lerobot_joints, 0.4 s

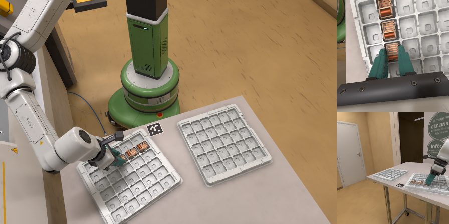R joints 15 67 -100 71 -84 75 -95, 721 291 36, -37 22 -90, 52 85 0, 25. Torso joints 568. Camera 1007 598 856, -53 -23 -82, -40 91 1
{"j1.pos": 14.6, "j2.pos": 66.5, "j3.pos": -99.7, "j4.pos": 70.7, "j5.pos": -83.6, "j6.pos": 74.6, "j7.pos": -95.0, "grip.pos": 26, "t1.pos": 567.8}

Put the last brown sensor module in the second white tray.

{"j1.pos": 14.6, "j2.pos": 66.3, "j3.pos": -99.7, "j4.pos": 70.5, "j5.pos": -83.6, "j6.pos": 74.5, "j7.pos": -95.2, "grip.pos": 42, "t1.pos": 567.8}
